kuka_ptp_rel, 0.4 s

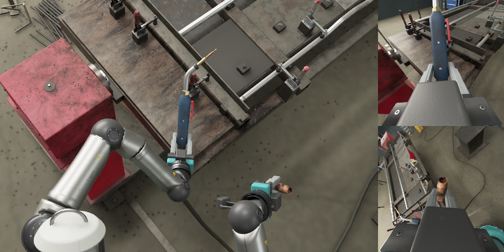R joints 122 34 -89 94 81 -84 107, 528 -90 1297, 69 4 -72, -51 -69 -52, 20. L joints 95 28 -125 105 36 -98 136, 513 225 989, 63 63 -46, 72 -69 5, 38. Torso joints 291. Camera 122 -89 2372, 29 22 -93, 76 -64 9

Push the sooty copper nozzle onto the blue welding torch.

R: PTP_REL {A1 3.80, A2 -6.13, A3 2.17, A4 -14.32, A5 5.13, A6 -4.98, A7 -2.37}
R: GRIP(0.4)
L: PTP_REL {A1 -1.00, A2 1.64, A3 -4.04, A4 9.78, A5 -22.24, A6 0.56, A7 -3.56}
L: GRIP(0.3)
SET_torso({t1 2.3})
